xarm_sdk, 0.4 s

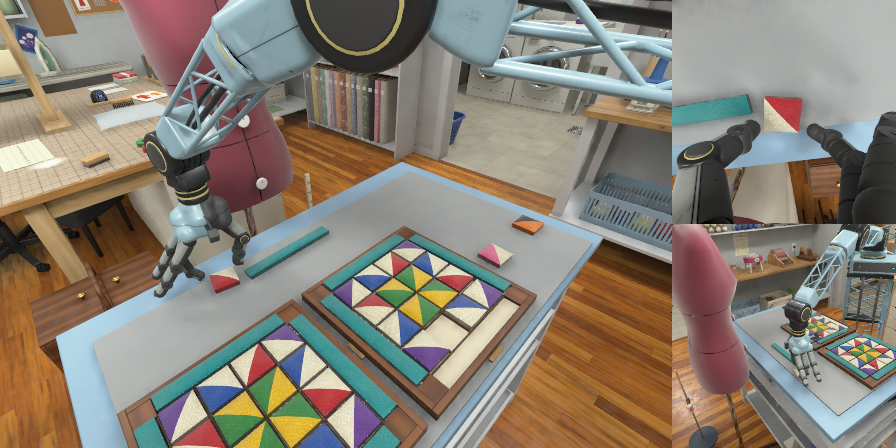R 918 -244 56, 0 0 -100, 72 69 0, 63, tips 0 -45 176, 30 123 159, 0 42 178, -30 122 159. Base. Camera 499 240 563, 22 -78 -58, -97 -24 -5
arm.set_servo_cartesian([917.8, -243.9, 55.5, 180.0, -0.3, 133.9])
arm.set_gripper_position(353)
arm.move_thumb(0.0, -44.5, 176.0)
arm.move_index(30.3, 122.7, 158.9)
arm.move_middle(0.0, 42.0, 178.3)
arm.move_ring(-30.3, 122.1, 159.3)
base.move(0.0, 0.0, 0.0)

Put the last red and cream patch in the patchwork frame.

arm.set_servo_cartesian([918.6, -244.1, 54.2, 179.7, 0.0, 133.8])
arm.set_gripper_position(359)
arm.move_thumb(0.0, -44.8, 176.0)
arm.move_index(30.3, 125.0, 156.7)
arm.move_middle(0.0, 42.3, 178.4)
arm.move_ring(-30.3, 125.3, 156.1)
